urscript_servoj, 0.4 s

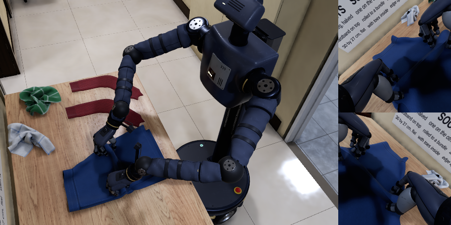R joints 63 27 -83 84 36 -55 64, 626 -65 819, 1 11 -99, 99 12 2, 30, tips 15 10 125, 21 49 125, 4 62 126, -12 48 121, -28 49 109. L joints 67 32 -86 75 60 -40 29, 653 108 820, -2 -10 -99, -91 41 -3, 30, tips 15 -7 125, 21 -45 124, 4 -57 127, -13 -47 121, -27 -49 110. Torso joints 695. Base. Camera 891 766 2046, -39 -55 -74, -85 52 6
servoj([1.0986, 0.4788, -1.4515, 1.4673, 0.6263, -0.9631, 1.1161]) # right
rq_move(175) # right
set_thumb([0.015, 0.010, 0.125]) # right
set_index([0.021, 0.049, 0.125]) # right
set_middle([0.004, 0.062, 0.126]) # right
set_ring([-0.012, 0.048, 0.121]) # right
set_little([-0.028, 0.049, 0.109]) # right
servoj([1.1704, 0.5507, -1.5012, 1.3040, 1.0514, -0.6941, 0.5140]) # left
rq_move(176) # left
set_thumb([0.015, -0.007, 0.125]) # left
set_index([0.021, -0.045, 0.124]) # left
set_middle([0.004, -0.057, 0.127]) # left
set_ring([-0.013, -0.047, 0.121]) # left
set_little([-0.027, -0.049, 0.110]) # left
set_torso([0.695])
set_base([0.000, 0.000, 0.0000])

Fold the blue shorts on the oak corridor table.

servoj([1.0945, 0.4761, -1.4542, 1.4554, 0.6304, -0.9612, 1.1134]) # right
rq_move(255) # right
set_thumb([0.018, 0.055, 0.114]) # right
set_index([0.019, 0.030, 0.116]) # right
set_middle([0.004, 0.050, 0.121]) # right
set_ring([-0.012, 0.048, 0.122]) # right
servoj([1.1664, 0.5472, -1.5039, 1.2913, 1.0575, -0.6928, 0.5065]) # left
rq_move(255) # left
set_thumb([0.018, -0.056, 0.113]) # left
set_index([0.019, -0.030, 0.116]) # left
set_middle([0.005, -0.045, 0.121]) # left
set_ring([-0.012, -0.047, 0.121]) # left
set_little([-0.027, -0.049, 0.109]) # left
